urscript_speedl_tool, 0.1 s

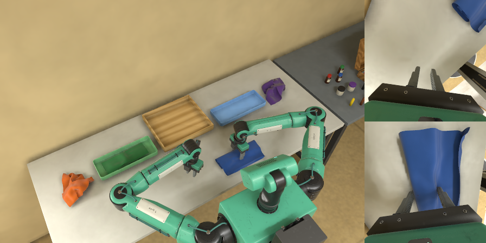R 272 1551 1063, 1 100 0, 51 -1 -86, 63. L 12 1474 893, 0 100 0, 85 0 -53, 29. Base. Camera 1566, -2 77 64, 100 2 0

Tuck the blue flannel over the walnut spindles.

speedl(in_tool([0.002, 0.005, -0.002, 0.00, 0.00, 0.00]), a=5) # right
rq_move(124) # right
speedl(in_tool([0.000, 0.000, 0.000, 0.00, 0.00, 0.00]), a=5) # left
rq_move(189) # left
set_base([0.000, 0.000, 0.00])
